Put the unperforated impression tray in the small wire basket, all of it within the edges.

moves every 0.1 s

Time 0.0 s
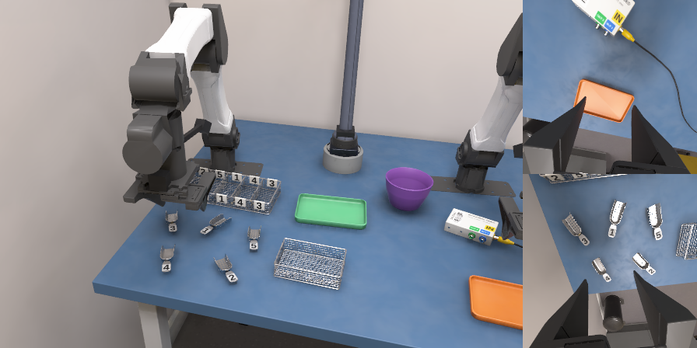C531 R462621424501600503599499486075 L609623403500600502599500486075

R500500500500500500490
R494506498500496500500
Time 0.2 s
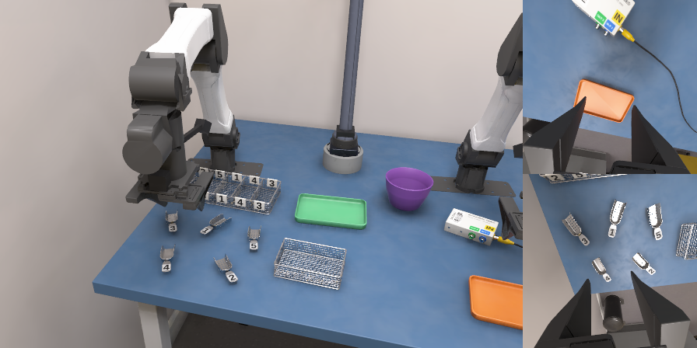C531 R462621423501600503599499487065 L609623403500600502599500486075

R486516494499490500489
R481526492499485500500
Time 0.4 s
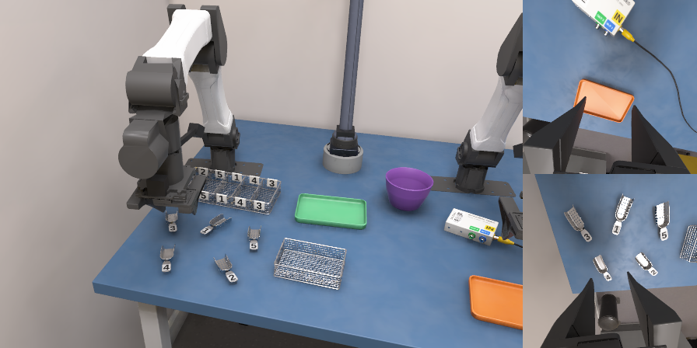C531 R459624422501600501600499495055 L609623403500600502599500486075

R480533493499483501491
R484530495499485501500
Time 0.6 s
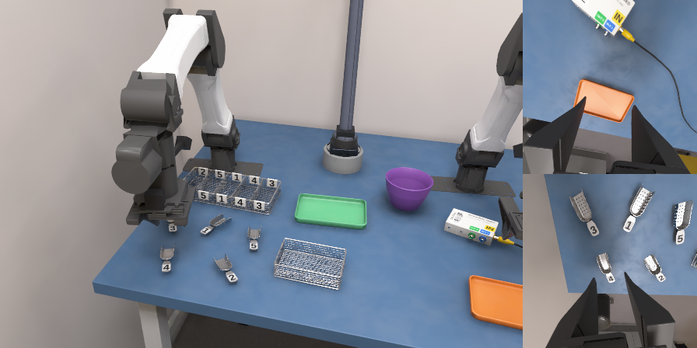C531 R455630421500600501600500507046 L609623403500600502599500486075

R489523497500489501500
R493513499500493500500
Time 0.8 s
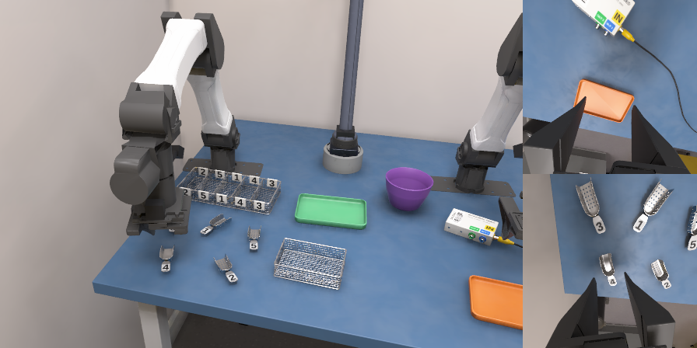C531 R454634420500600500599500513046 L609623403500600502599500486075

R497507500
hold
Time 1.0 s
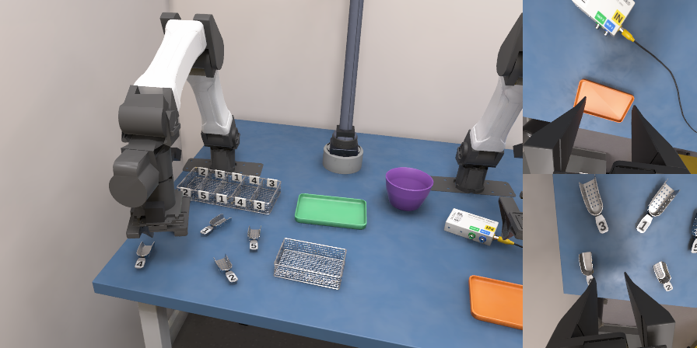C531 R454634420500600500599500514046 L609623403500600502599500486075

hold
hold
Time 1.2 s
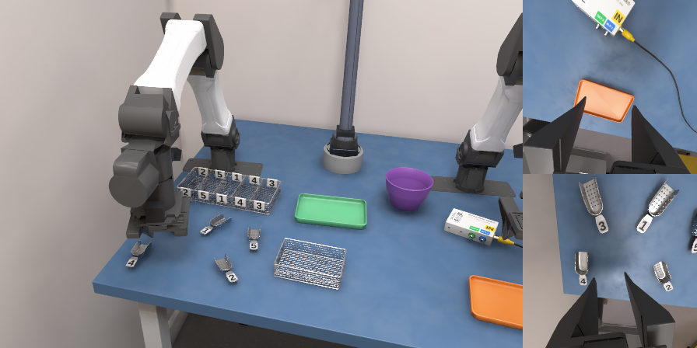C531 R454634420500600500599500515046 L609623403500600502599500486075

R488502503500506500500
R477503505500513500500
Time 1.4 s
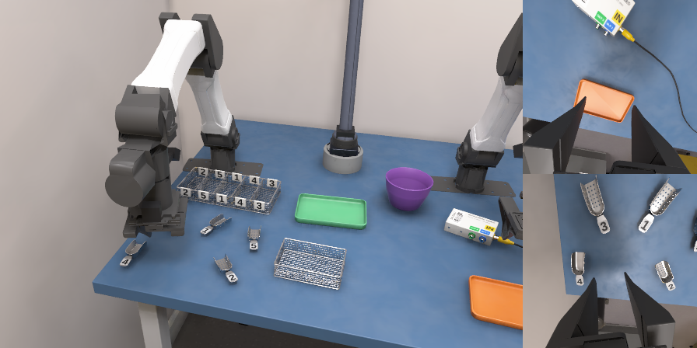C531 R452634420500600500599500513046 L609623403500600502599500486075

R471504507500517499500
R473504506500517499500
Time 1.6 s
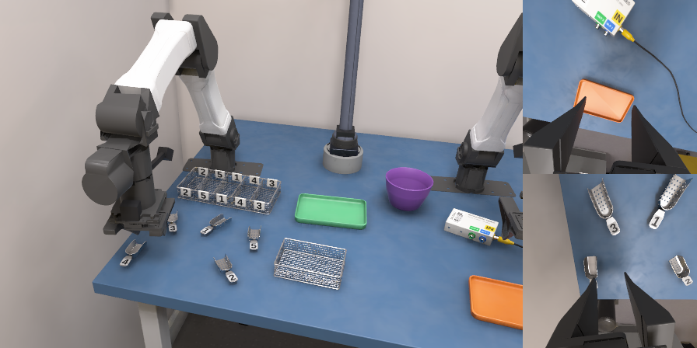C531 R445635422500600500600500498046 L609623403500600502599500486075

R479504504500514499500
R485503501500510499500
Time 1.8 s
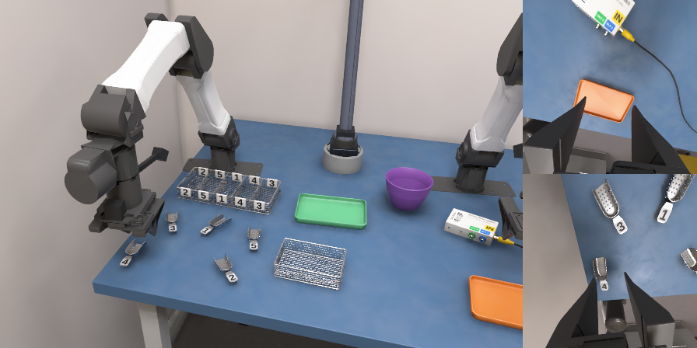C531 R441636423501600501599499489046 L609623403500600502599500486075

R491502499
hold
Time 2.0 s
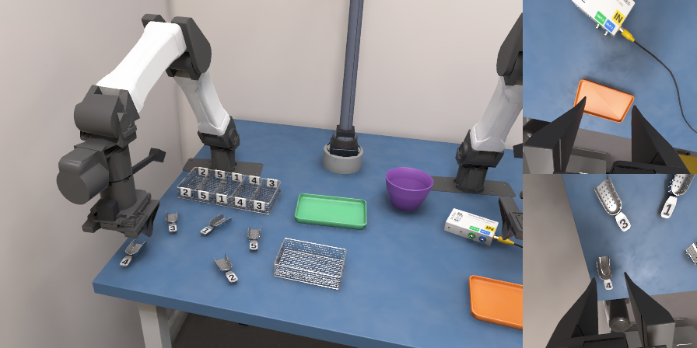C531 R440636423501600500599499487046 L609623403500600502599500486075

R499501499500501500500
hold
R499502500
R496508501500502500500
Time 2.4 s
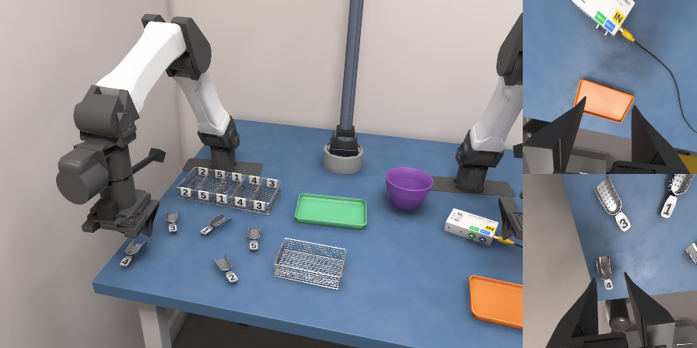C531 R440636423501600500599500486046 L609623403500600502599500486075

R494516501500504500500
R493523502501504500500
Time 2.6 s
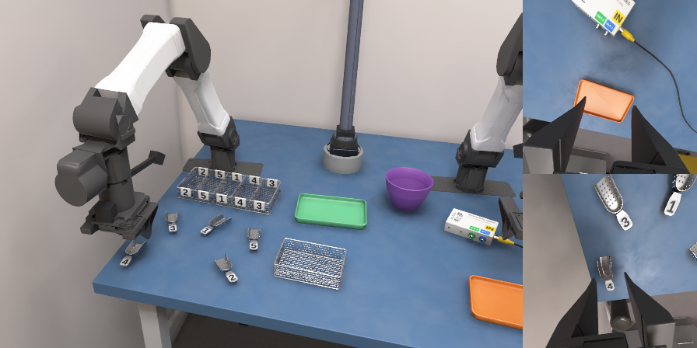C531 R438638423500600500599500484046 L609623403500600502599500486075

R494525502501504500500
R496521502
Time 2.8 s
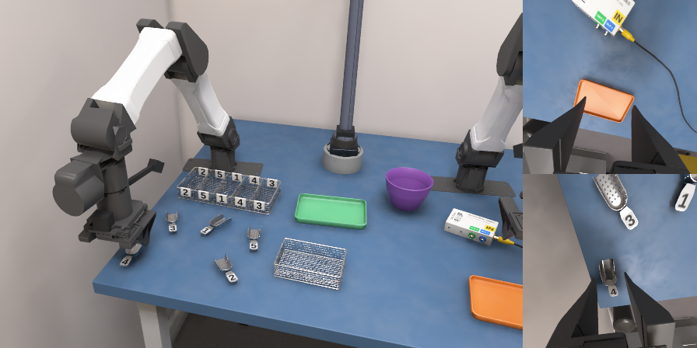C531 R437643423500600500598500482046 L609623403500600502599500486075

R498515501
hold
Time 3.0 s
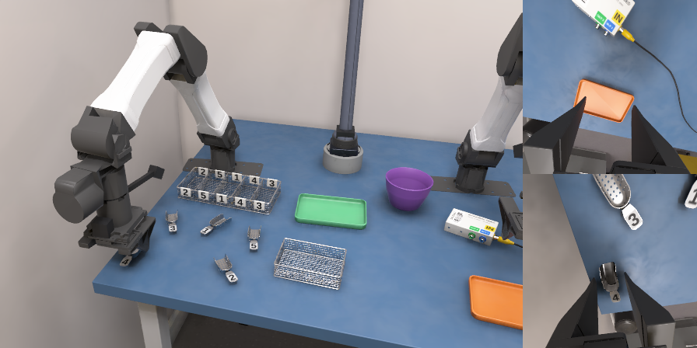C531 R437645423500600500598500481046 L609623403500600502599500486075

hold
hold
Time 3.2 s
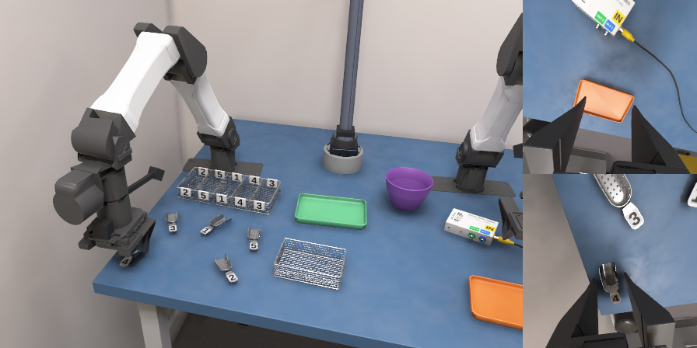C531 R437646423500600500598500482046 L609623403500600502599500486075

R500503501501501500460
R500503501501501500460
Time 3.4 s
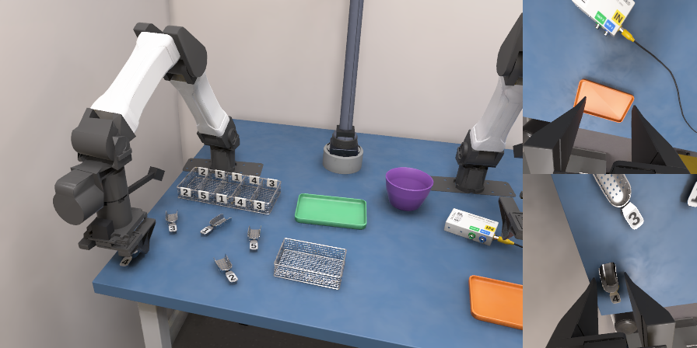C531 R437646423500600500598500481036 L609623403500600502599500486075

R498503501500501500460
R498503500500500500475
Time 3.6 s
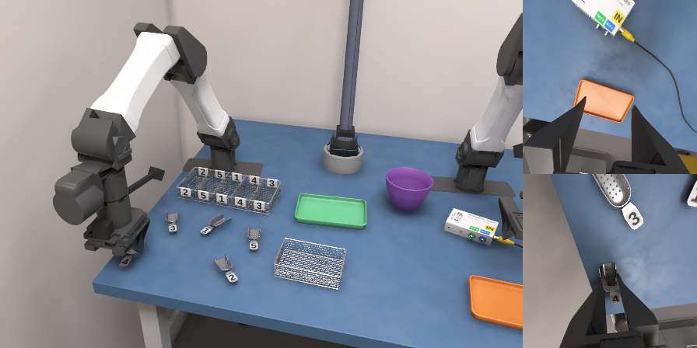C531 R437646423500600500598500481023 L609623403500600502599500486075

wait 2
R499498501
R499488503
R504475502500496501500
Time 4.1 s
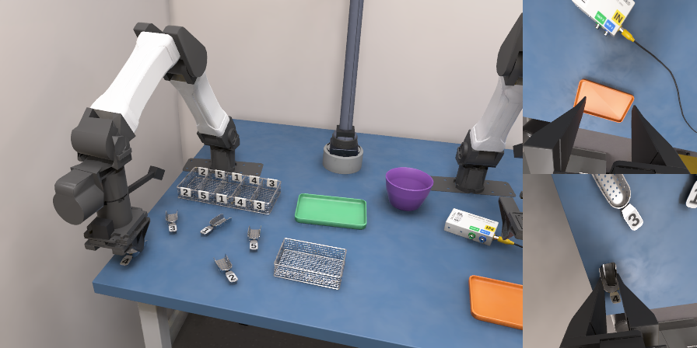C531 R437645424501600501598500481023 L609623403500600502599500486075

R512463499499489501500
R524464496499482501500
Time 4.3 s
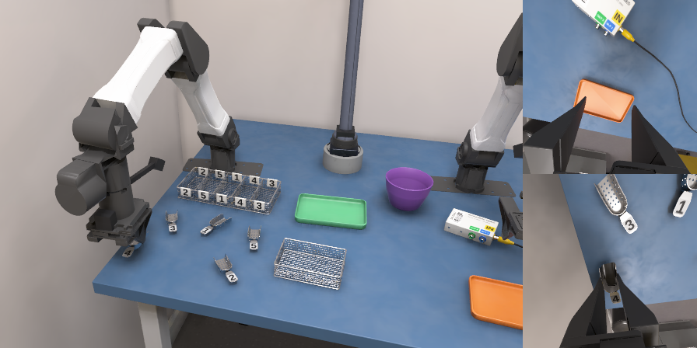C531 R440639424500600501599500487023 L609623403500600502599500486075

R540475493499477501500
R553487491500474501500
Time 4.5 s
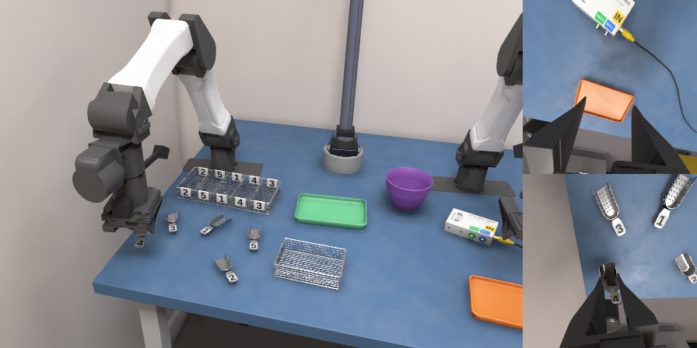C531 R447634423500600501600500503023 L609623403500600502599500486075

R556494492500473501500
R557496494501472501500
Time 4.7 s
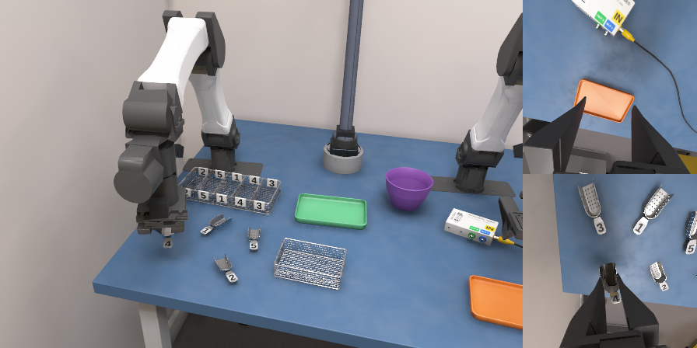C531 R458633420499600500598501521023 L609623403500600502599500486075

R555495496501472501500
R556494495500472501500
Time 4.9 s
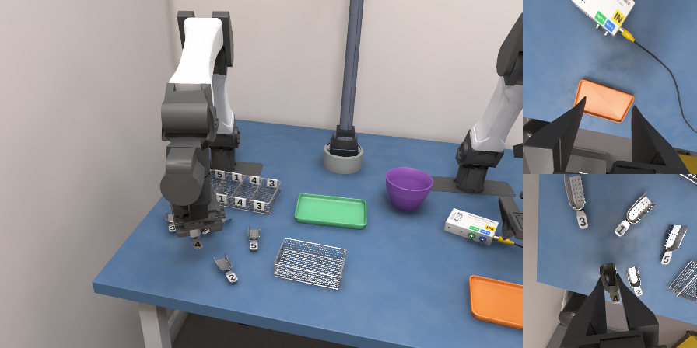C531 R469632419499600501592501539023 L609623403500600502599500486075

R556494494500473501500
R558496493500472501500
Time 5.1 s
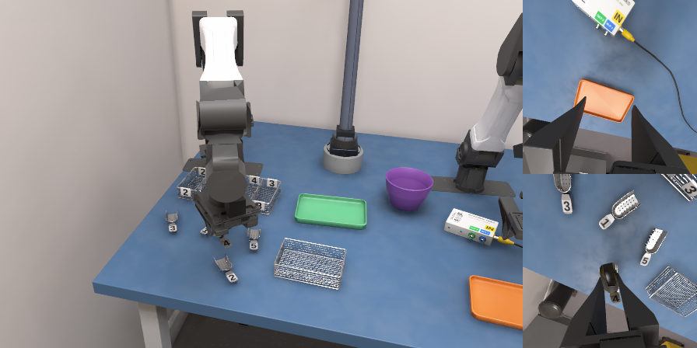C531 R477631419499600500586501552023 L609623403500600502599500486075

R558500494501472501500
R555504495501472502500
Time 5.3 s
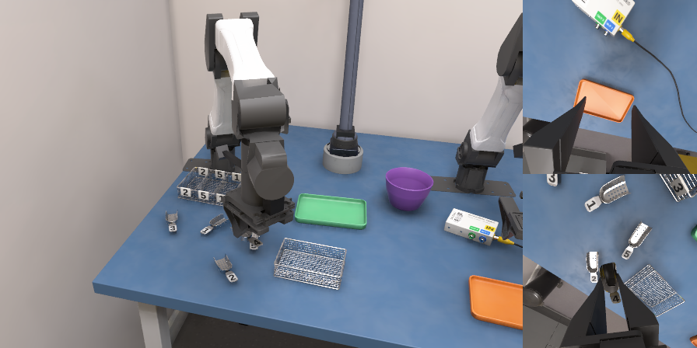C531 R492631417498600500571501570023 L609623403500600502599500486075

R551505495501472502500
R544505495501474501500
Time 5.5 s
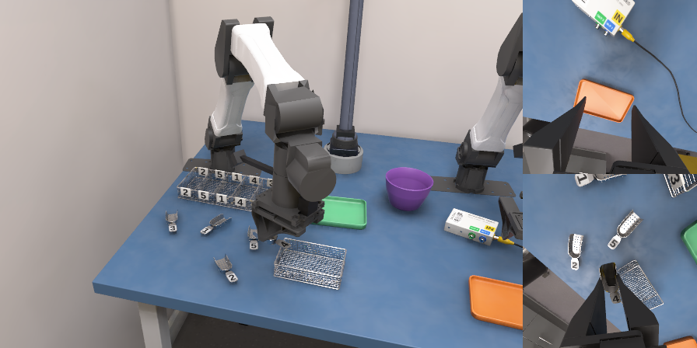C531 R500632416498600499560502580023 L609623403500600502599500486075

R537504496501476501500
R529504497501480502500
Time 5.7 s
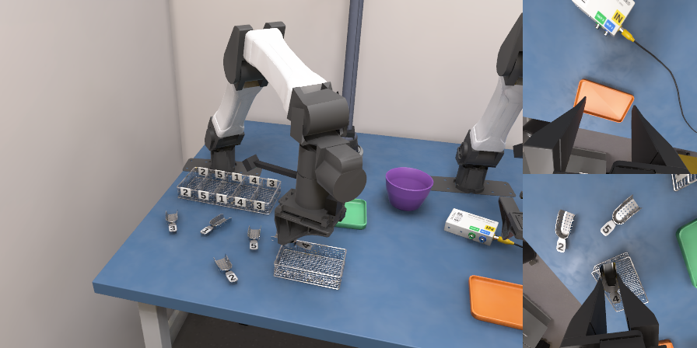C531 R510633415497600499542502591023 L609623403500600502599500486075

R520503498501485501500
R513503498500491501500
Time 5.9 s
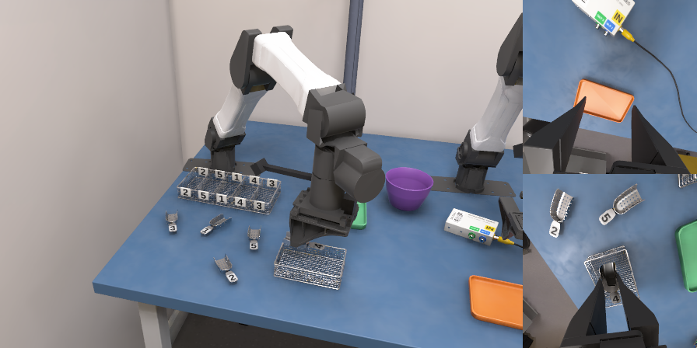C531 R514633414497600500532501595023 L609623403500600502599500486075

R506502500500496501500
hold
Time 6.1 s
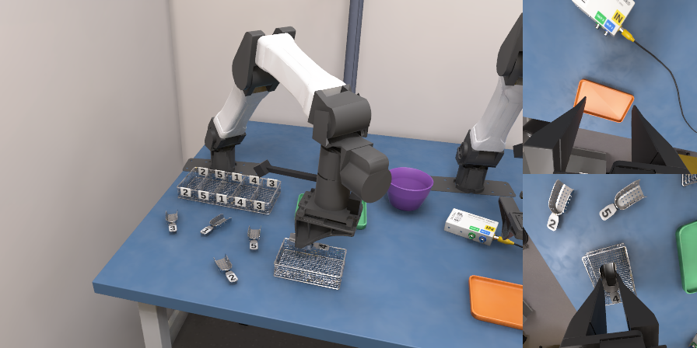C531 R516633414497600499529502596023 L609623403500600502599500486075

R500500500
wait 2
R502510498500498499500
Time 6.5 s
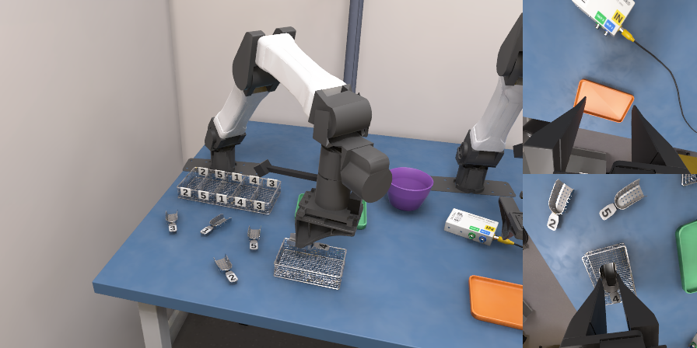C531 R516633414497600499529502596023 L609623403500600502599500486075

R502520496501498498500
R502527499501498497500
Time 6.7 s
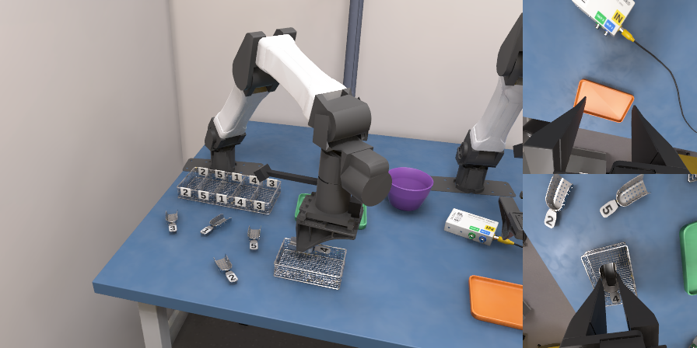C531 R516635413498600499529502596023 L609623403500600502599500486075

R501527501
R500522501501499499500
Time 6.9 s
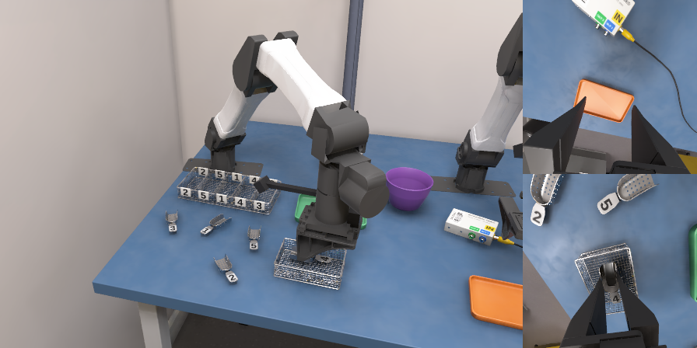C531 R517642413500600499527501596023 L609623403500600502599500486075

R500514499
R500507499
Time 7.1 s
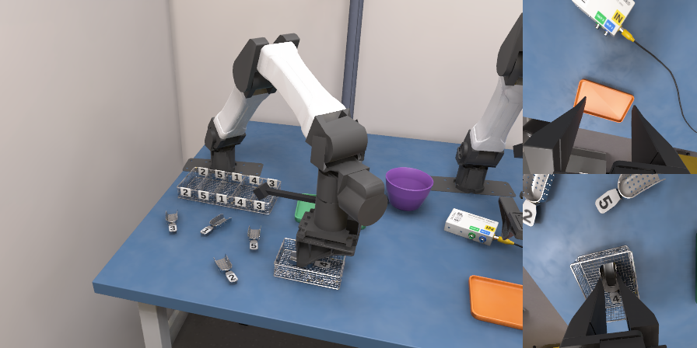C531 R517644413500600499527500596023 L609623403500600502599500486075

hold
hold
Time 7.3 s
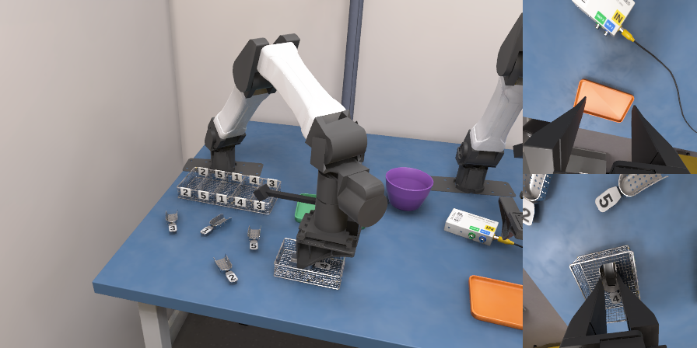C531 R517645413500600499527501596023 L609623403500600502599500486075

R499503501501500500516
hold
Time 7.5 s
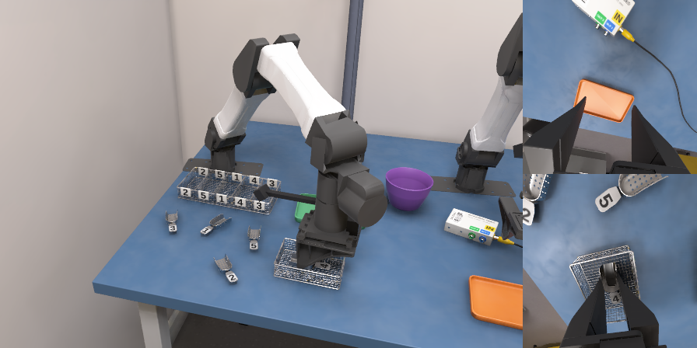C531 R517645413500600499527501596030 L609623403500600502599500486075

hold
hold
R500502500
